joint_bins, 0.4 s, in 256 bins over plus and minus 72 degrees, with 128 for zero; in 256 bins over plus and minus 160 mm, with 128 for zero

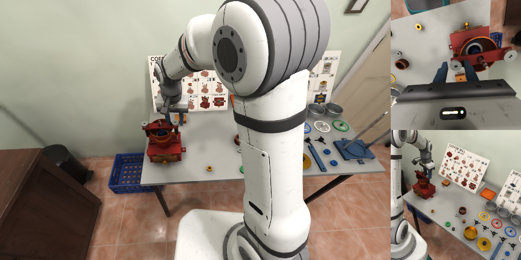R joints -35 20 109 0 51 -147, 459 275 208, 0 0 -100, -3 100 0, 38. Torso joints 485. Base. Camera 0 157 731, 63 5 -78, 8 -100 0

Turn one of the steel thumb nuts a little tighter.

128 128 128 128 128 128 36 128 128 128 128
